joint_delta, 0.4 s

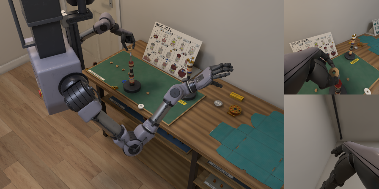R joints 26 14 111 138 30 -136, 684 -318 495, 92 -36 -18, 16 -9 98, 96, tips 15 -12 123, 26 105 124, 5 106 125, -16 106 122, -40 102 103. L joints 12 52 121 63 -76 45, 507 351 321, 0 -49 -87, -99 -12 6, 14, tips 16 -26 125, 22 -66 125, 5 -45 65, -12 -42 57, -28 -40 52. Torso joints 491. Base. Camera -134 -1170 1369, 32 68 -66, 90 -44 -1

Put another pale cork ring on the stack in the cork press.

Ri500500500r500500500 L507465512473465504486t502492499i499507498m500500500r500500499l500500500 B500500500
